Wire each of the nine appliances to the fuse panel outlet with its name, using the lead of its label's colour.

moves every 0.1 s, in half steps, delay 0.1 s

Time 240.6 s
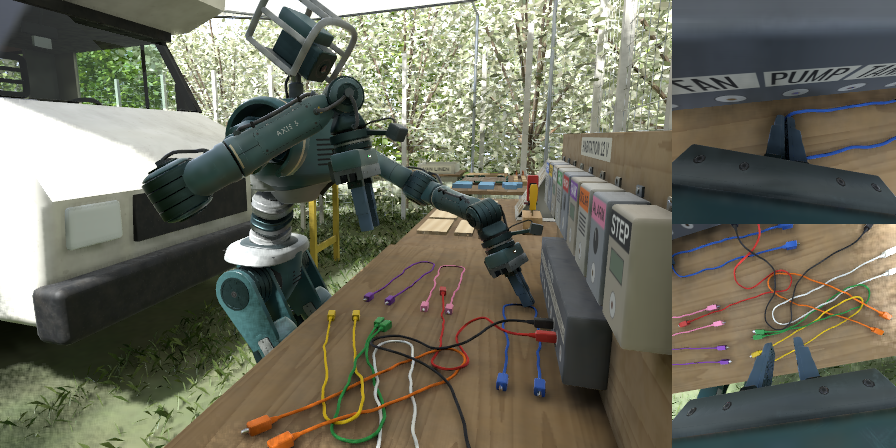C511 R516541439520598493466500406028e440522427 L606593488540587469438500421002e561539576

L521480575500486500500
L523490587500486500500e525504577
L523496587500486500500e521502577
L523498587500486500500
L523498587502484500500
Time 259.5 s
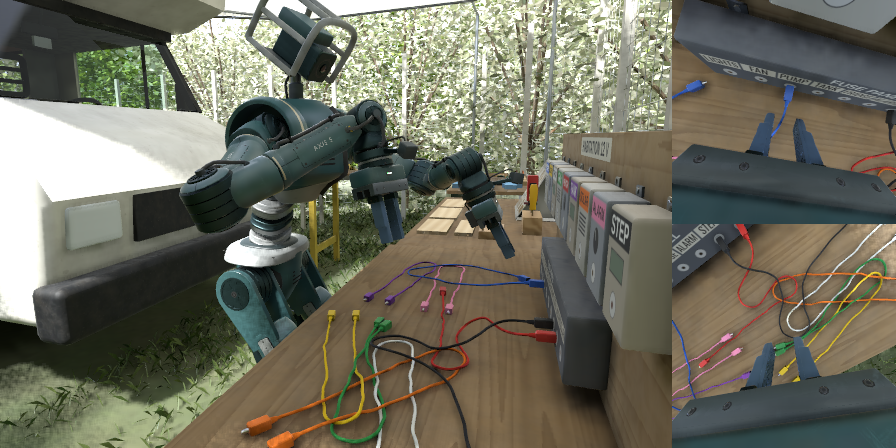C511 R528550450521596481434500425028e455525425 L594565492544588484466500406028e563531573

R558538554492550492500e607518514 L480466595502500506500
R556540554492550494500e604486510 L486476603504498508500
R552542552492550496500e605468512 L492482602504498508500
R554542552492552496500e607466522 L494484604504500508500e520496591
R554542552492552496500e607470534 L494484606502500508500e524470603
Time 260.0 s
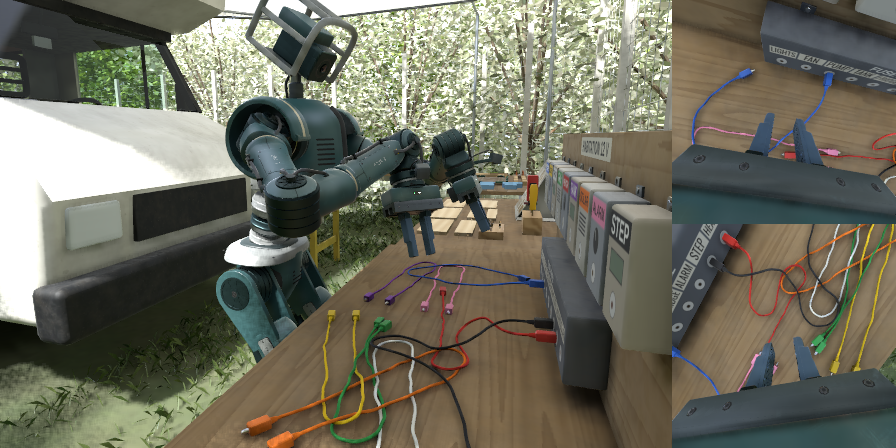C511 R544560465513593464407499463028e485529429 L589556518539591486466500406028e569534593

R552542554492552498500e606476546 L492482608502500506500e522448611
R550546554492552498500e598484558 L492484608504500508500e512448612
R548550552492550500500e589488565 L492484610504500508500e496466608
R540554546492548500500e575492563 L492484608502500508500e482482603
R529550535492540500500e556494554 L492482608502500508500
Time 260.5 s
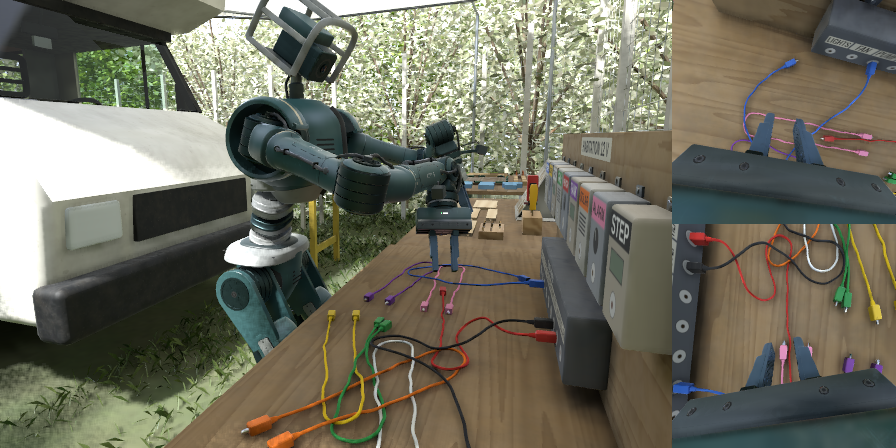C511 R558573479494589454401499511028e513523443 L587552547534593488466500406028e573524623

R515542517494528500500e533494535 L492482608502500508500
R504528504498518500500e515494515 L492482608504500508500
R500512500 L492482608504498508500
L492482608502498508500
R500500502500500500500 L492482608502500508500
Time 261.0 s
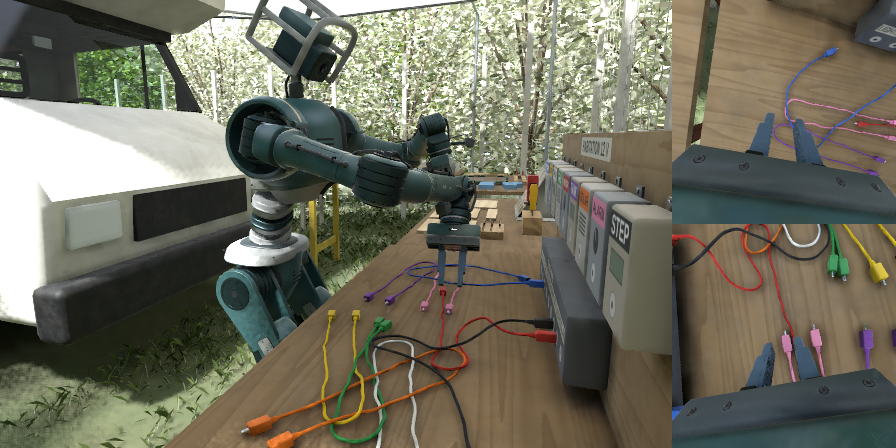C511 R561581482485587452405500530028e521522451 L584547577528596490466500406028e562518650

L492482608504500506500
R500500500 L492482606504500506500
L492482604502500508500
L492484598502500508500
L493486584
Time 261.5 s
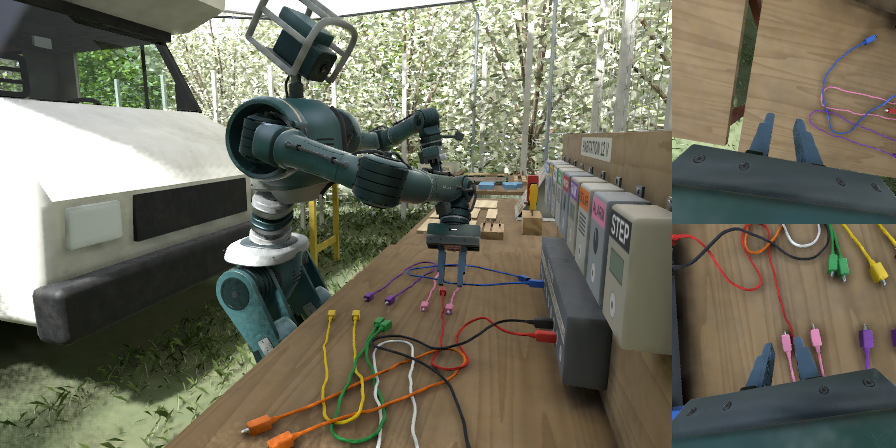C511 R561581482485587452405500530028e521522452 L582542606522597492466500406028e539507674

L496490562502500504500
L499494538
L501498516
hold
hold
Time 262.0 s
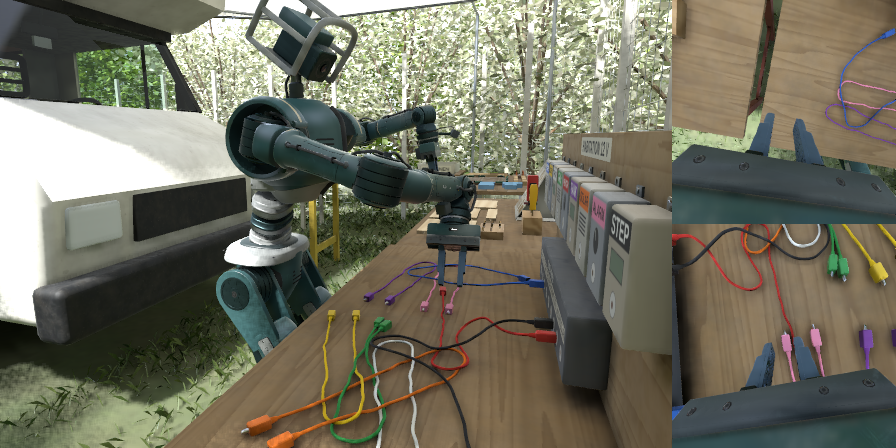C511 R561581482485587452405500530028e521522451 L581540618519598493466500406028e525499680

hold
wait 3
R494532496
R490562490
R492564492
R498546496
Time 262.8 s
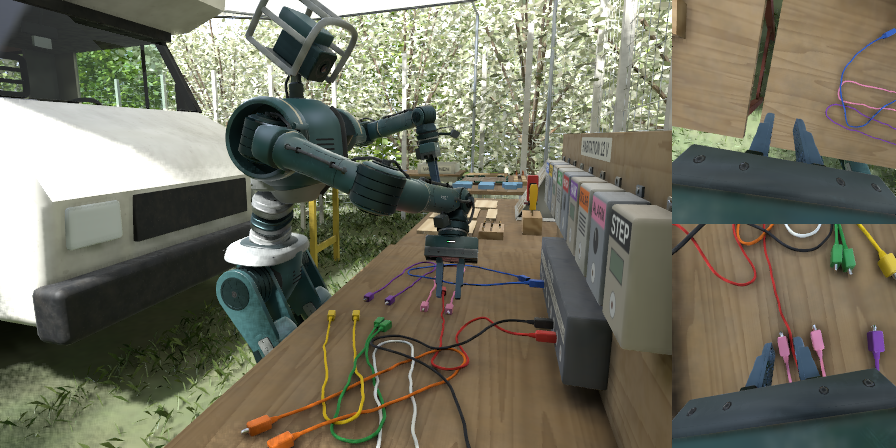C511 R559589481485587452405500530028e520525451 L581540618519598493466500406028e525499680

R500524500
hold
hold
R500500500500500500472
hold
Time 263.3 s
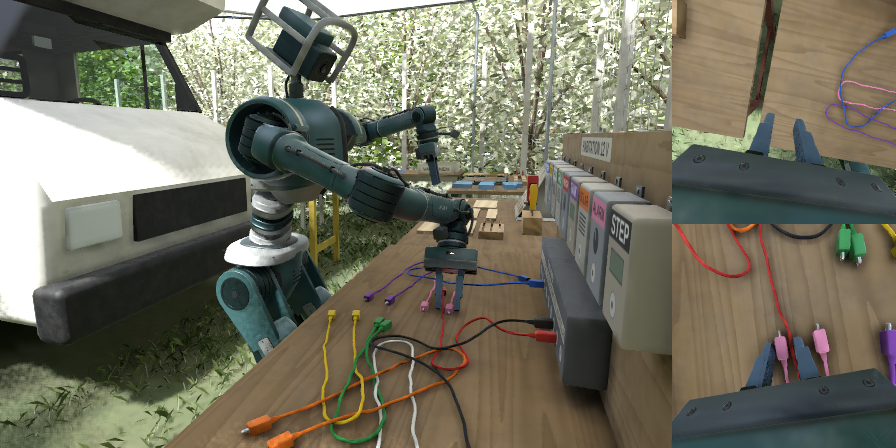C511 R559594481485587452405500530028e519528452 L581540618519598493466500406028e525499680

hold
hold
hold
hold
hold
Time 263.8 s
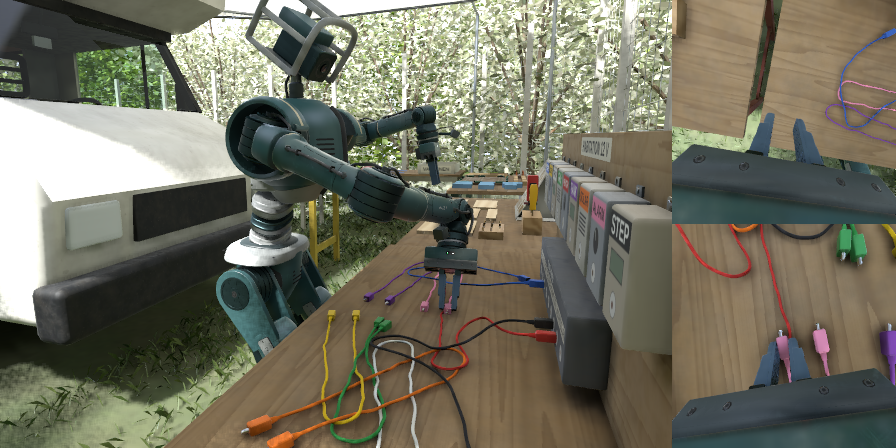C511 R559594481485587452405500530014e519528452 L581540618519598493466500406028e525499680

hold
hold
R500482498500496500500
R504464494500490500500e499474486
R509456484500474500500e497460478
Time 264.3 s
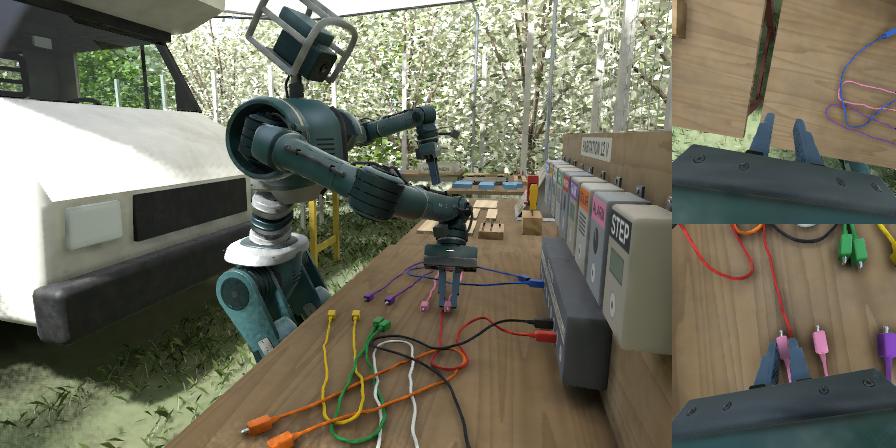C511 R559591481486587452404500527014e519527452 L581540618519598493466500406028e525499680

R513456473500458500500e487460468
R517458467500452500500e479464465
R519462465500452500500e473466463
R521462463500450498500e468460461
R521466463500450498500
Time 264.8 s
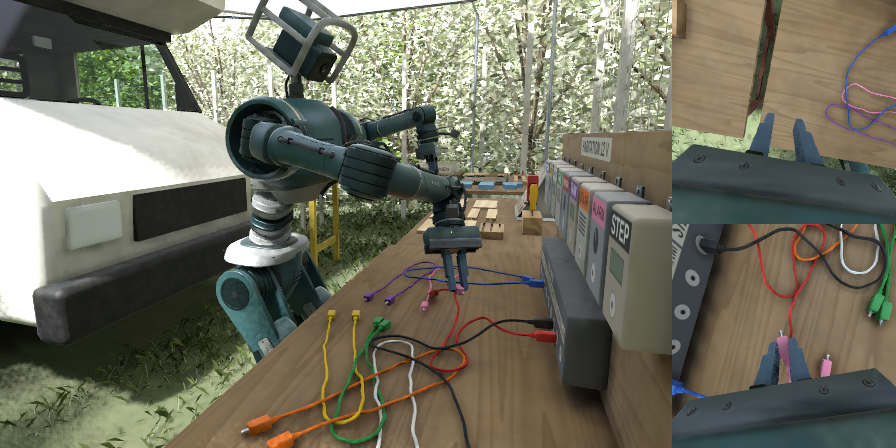C511 R564580473507587451401500486014e515517443 L581540618519598493466500406028e525499680

R521468463500450500500
R521470461498450500500
R522472461498450500500
R525478463500450500500
R530486461500448498500e449482470
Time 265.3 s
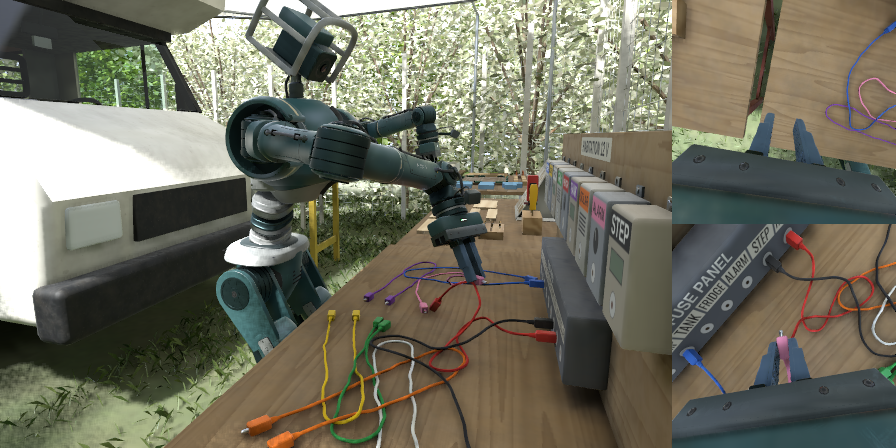C511 R570572463529586459419500441014e504509433 L581540618519598493466500406028e525499680

R534496461500448498500e455484476
R537508465500448500500
R535520473500450500500
R537532477500458500500
R535542481500470500500
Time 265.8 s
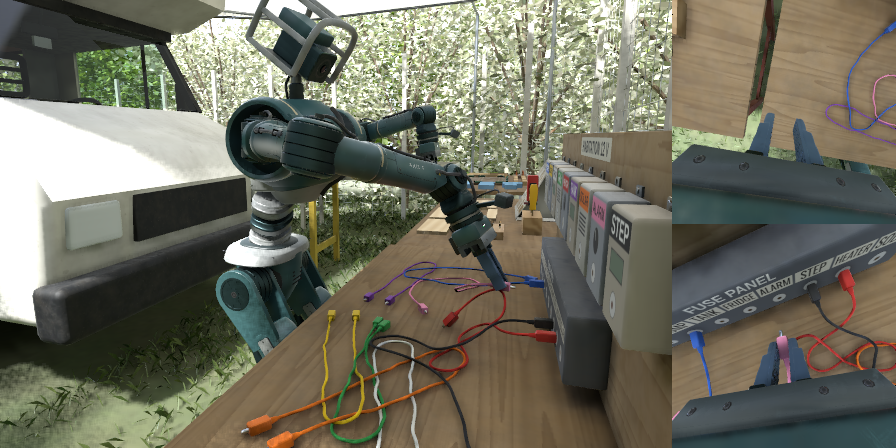C511 R579573453545587478456500410014e493506427 L581540618519598493466500406028e525499680

R530540487500484500500 L500500500
R520530491
R510516496
hold
R500500500500500500500
